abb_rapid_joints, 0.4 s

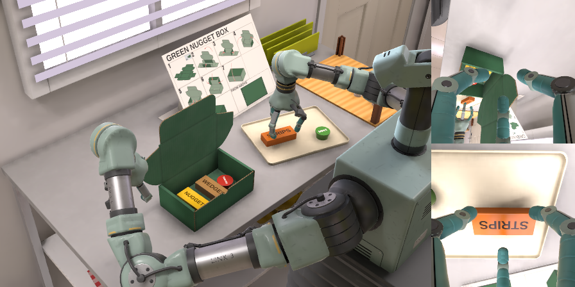R joints 64 39 -59 84 113 -126 43, 555 -283 62, 0 0 -100, 78 63 0, 80, tips 0 -48 146, 41 24 147, -41 24 146. L joints 58 52 -27 100 131 -132 -38, 524 322 219, 24 -34 -91, 56 81 -16, 45, tips 0 30 146, 27 -15 147, -26 -15 147. Torso joints 411. Base. Camera -323 890 1164, 55 -55 -63, -70 -71 0
T_ROB_R: MoveAbsJ [64.0,39.4,-59.0,84.5,112.8,-125.7,42.7], vmax, fine, tool0;
T_ROB_R: g_MoveTo 79.8;
T_ROB_R: Set_thumb [0.0,-48.2,146.4];
T_ROB_R: Set_index [41.5,23.7,146.7];
T_ROB_R: Set_middle [-41.4,23.8,146.4];
T_ROB_L: MoveAbsJ [57.9,51.8,-26.9,100.1,131.3,-132.0,-38.4], vmax, fine, tool0;
T_ROB_L: g_MoveTo 44.8;
T_ROB_L: Set_thumb [0.0,30.2,146.1];
T_ROB_L: Set_index [26.5,-15.1,146.7];
T_ROB_L: Set_middle [-26.5,-15.1,146.7];
Set_torso [411.0];
Set_base [0.0,0.0,0.0];

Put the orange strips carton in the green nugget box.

T_ROB_R: MoveAbsJ [60.1,38.1,-57.7,82.8,107.2,-122.1,39.6], vmax, fine, tool0;
T_ROB_R: g_MoveTo 53.7;
T_ROB_R: Set_thumb [0.0,-33.7,146.5];
T_ROB_R: Set_index [28.8,16.8,146.7];
T_ROB_R: Set_middle [-29.5,16.8,146.5];
T_ROB_L: g_MoveTo 44.6;
T_ROB_L: Set_thumb [0.0,30.2,146.2];
T_ROB_L: Set_index [26.5,-15.4,146.7];
T_ROB_L: Set_middle [-26.2,-15.7,146.8];
Set_base [0.1,-0.2,0.0];
